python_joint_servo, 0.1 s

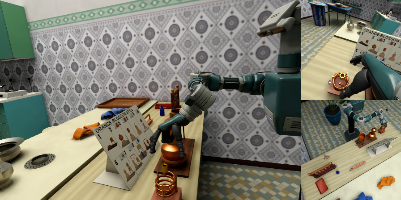R joints 95 -7 -91 94 54 -80 116, 461 298 196, 2 37 -93, 100 -5 -1, 92, tips 15 -7 125, 24 100 126, 6 101 126, -10 40 66, -21 39 59. Torso joints 610. Base. Camera 297 806 502, 37 -90 -22, -93 -37 -7
arm.servo_j([1.665, -0.130, -1.587, 1.641, 0.935, -1.404, 2.029])
arm.gripper.move(0.092)
arm.move_thumb(0.015, -0.007, 0.125)
arm.move_index(0.024, 0.100, 0.126)
arm.move_middle(0.006, 0.101, 0.126)
arm.move_ring(-0.010, 0.040, 0.066)
arm.move_little(-0.021, 0.039, 0.059)
torso.move(0.610)
base.move(0.000, 0.000, 0.000)

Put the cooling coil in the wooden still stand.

arm.servo_j([1.659, -0.135, -1.592, 1.634, 0.929, -1.400, 2.030])
arm.gripper.move(0.091)
arm.move_thumb(0.015, -0.005, 0.125)
arm.move_index(0.024, 0.098, 0.126)
arm.move_middle(0.006, 0.098, 0.126)
